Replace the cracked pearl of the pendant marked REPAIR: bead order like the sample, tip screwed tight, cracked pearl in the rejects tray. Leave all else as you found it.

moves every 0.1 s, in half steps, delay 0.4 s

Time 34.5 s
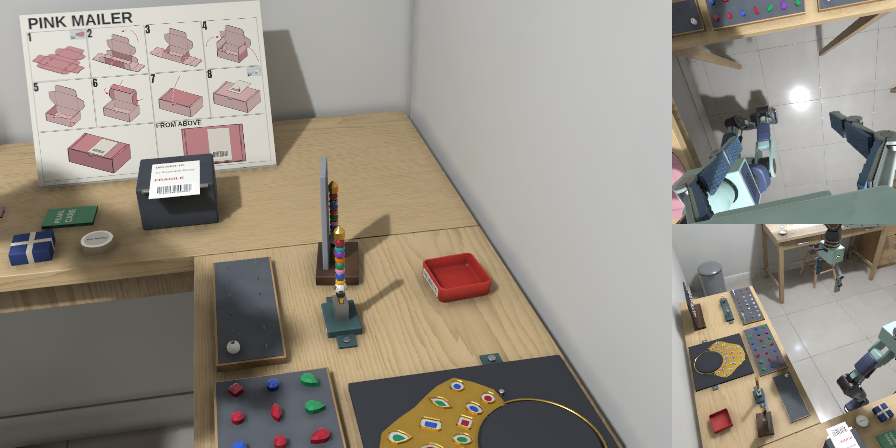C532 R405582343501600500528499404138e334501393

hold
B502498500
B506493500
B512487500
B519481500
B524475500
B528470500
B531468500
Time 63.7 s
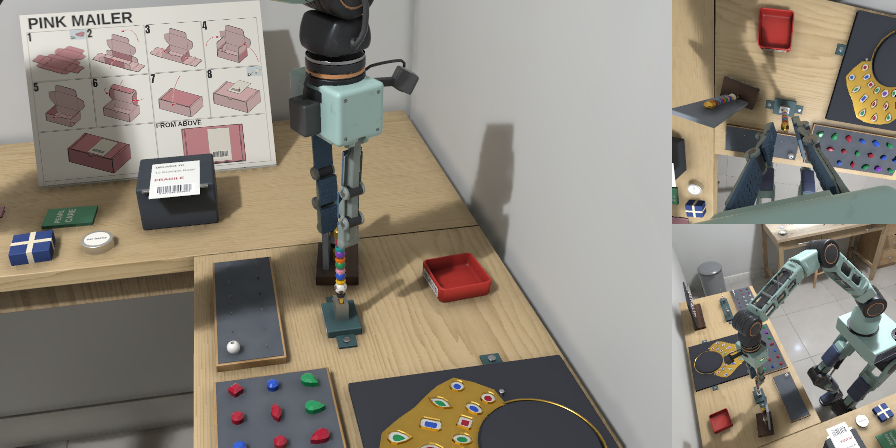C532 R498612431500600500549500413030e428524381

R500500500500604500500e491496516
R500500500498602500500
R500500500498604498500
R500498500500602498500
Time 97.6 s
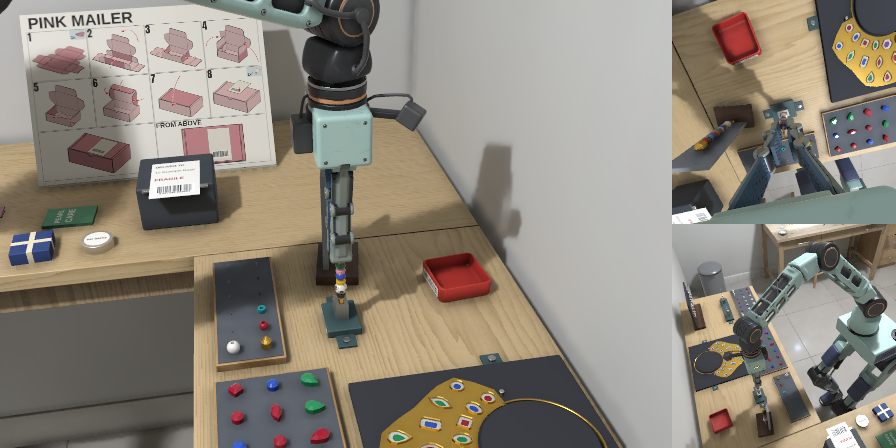C532 R499619430500600500517500401011e429525383

R468458513
R451484520e473476495
R440512525
R436544525
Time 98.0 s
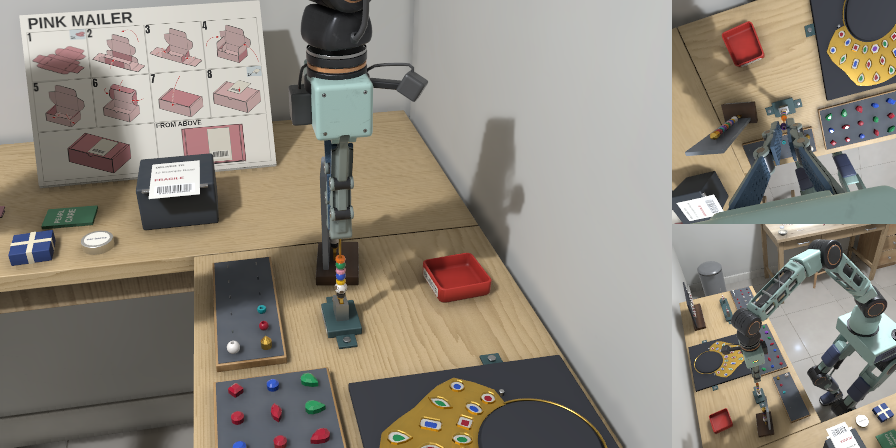C532 R499609431500600500517500401011e426523383

R436568527
R444580524
R449586521
R457586517
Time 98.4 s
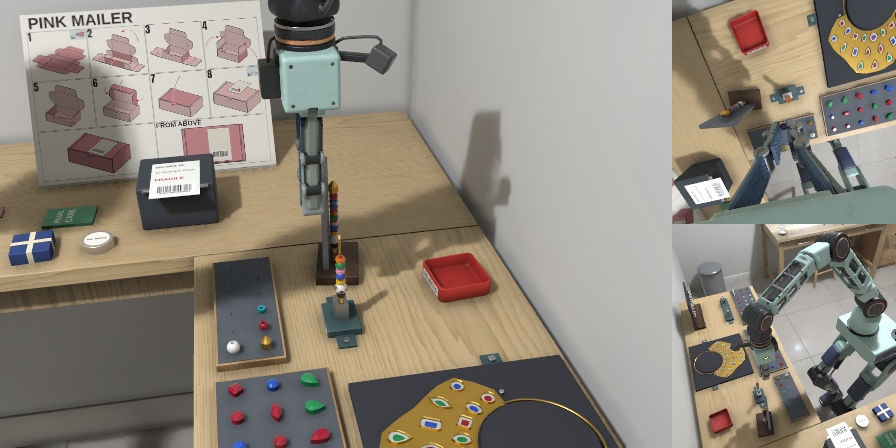C532 R489605435500600500517500401011e420517383

R468580513
R481560506
R493538504
R498518500
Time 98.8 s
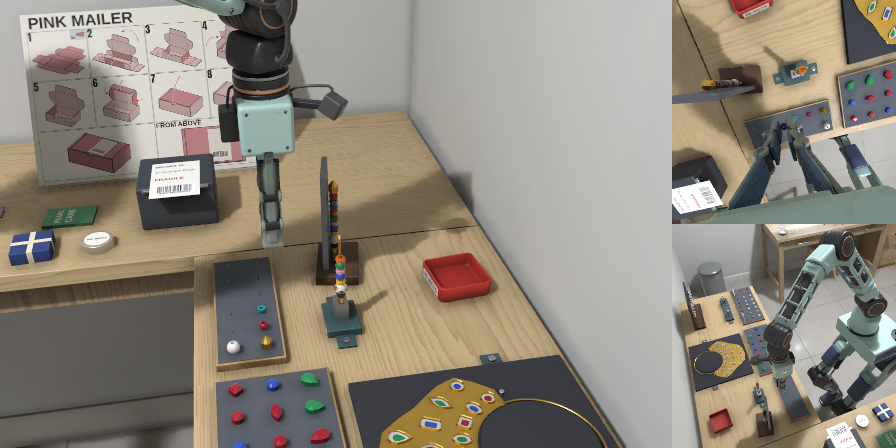C532 R478620440500600500517500401011e418516385

hold
hold
hold
hold
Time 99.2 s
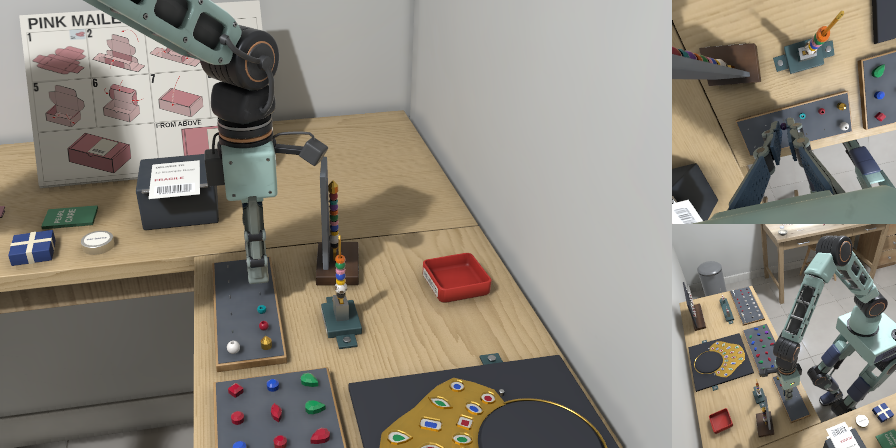C532 R472636442500600500517500401011e421519388

hold
R500512500
R500526500
R500528500
R500522500
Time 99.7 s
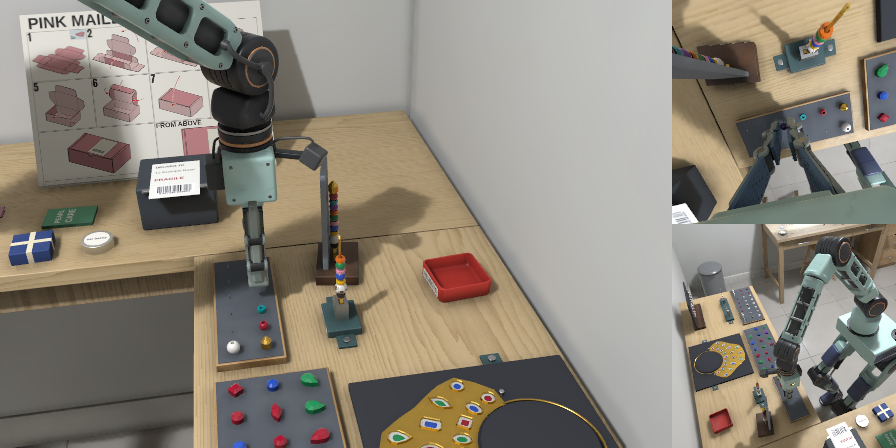C532 R472637442500600500517500401011e421519388

hold
hold
R500502500
hold
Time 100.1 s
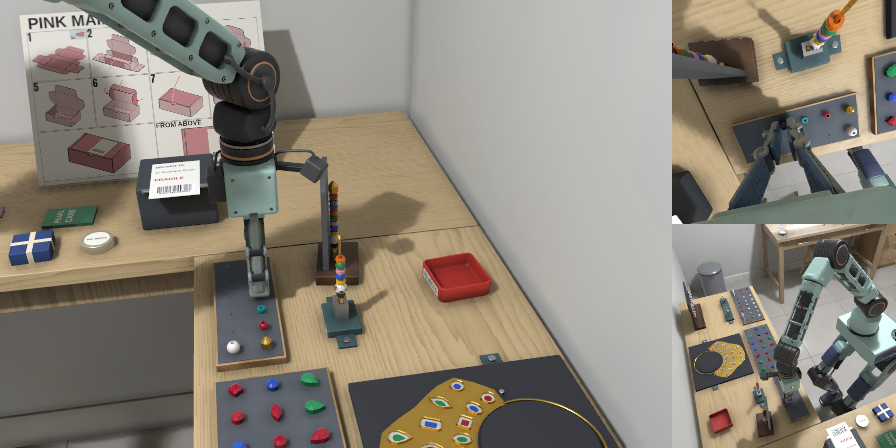C532 R472641442500600500517500401011e423520389

R500502500500500500511
hold
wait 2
R502498500
R502486500e498496490
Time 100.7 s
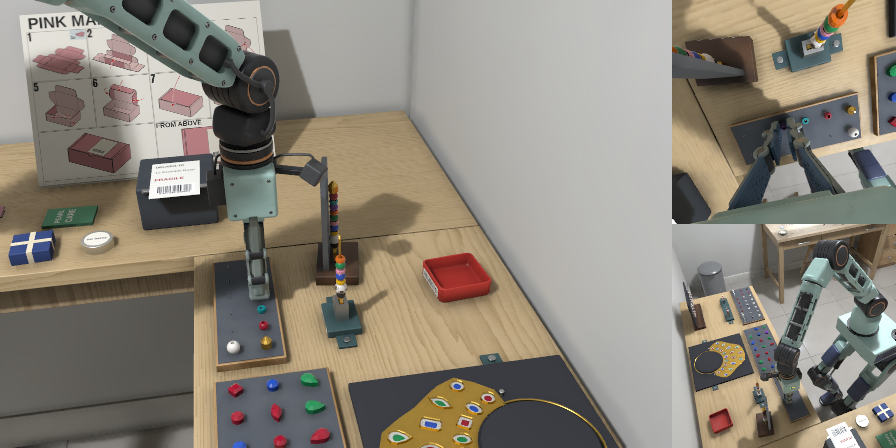C532 R471642442500600500517500401012e424521389

R502468500
R509444496
R519424494
R532414487
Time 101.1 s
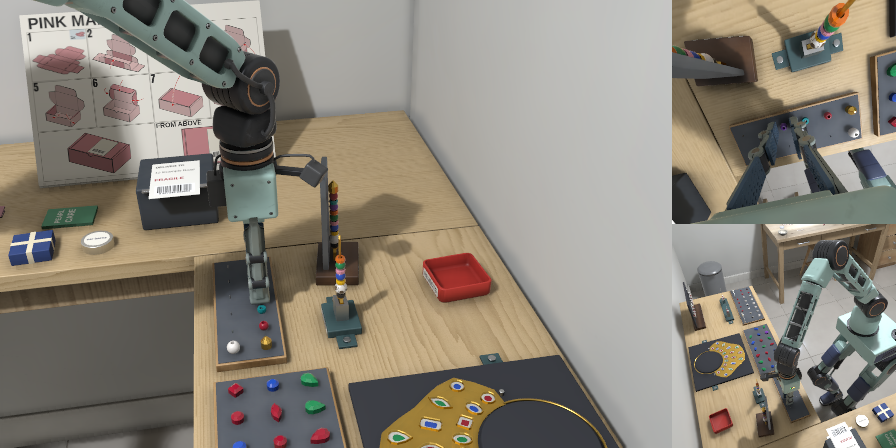C532 R472642442500600500517500401022e424521389

R543412483
R553416479
R560422475
R570438471
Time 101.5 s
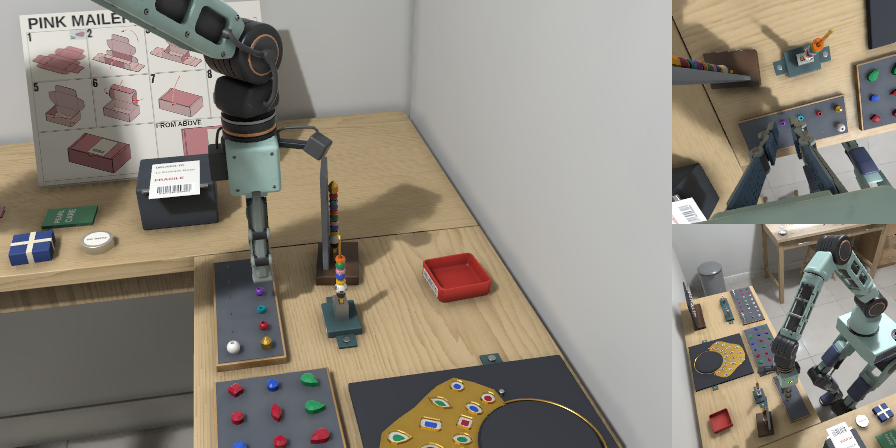C532 R473633442500600500517500401022e420517386

R575460468
R562496473e539530492
R545530481
R525556491
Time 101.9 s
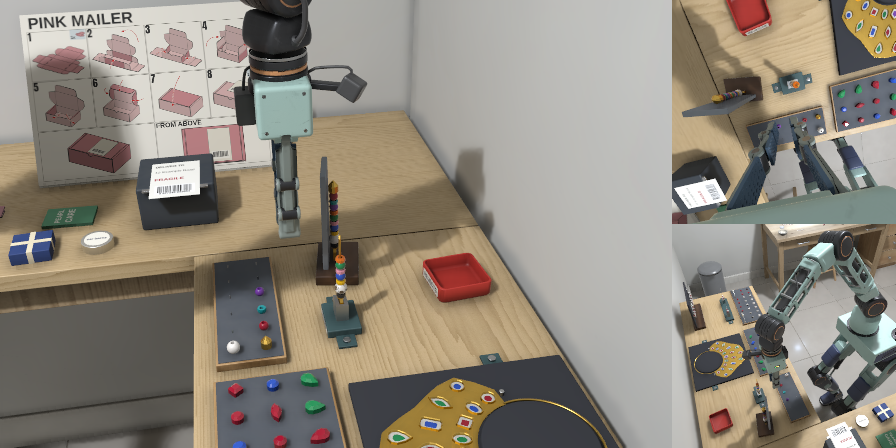C532 R485611437500600500517500401022e419516384

R508564498
R500552500
R500532500
R498516500
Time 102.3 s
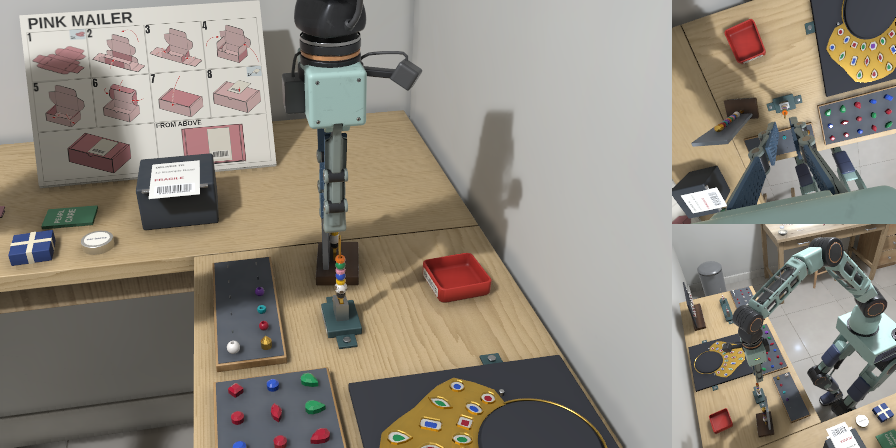C532 R498609431499600500517500401022e427523383

R500506500
hold
hold
hold
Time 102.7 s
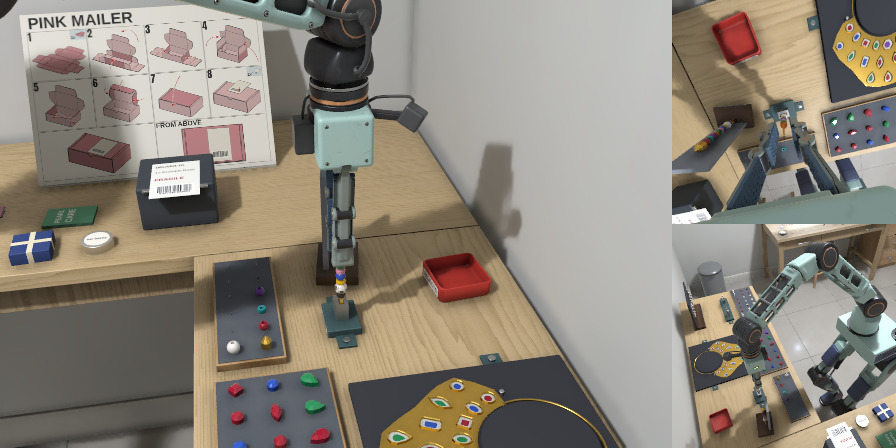C532 R499620430500600500517500401022e430525383

hold
R498500500500500500484
hold
R500500500
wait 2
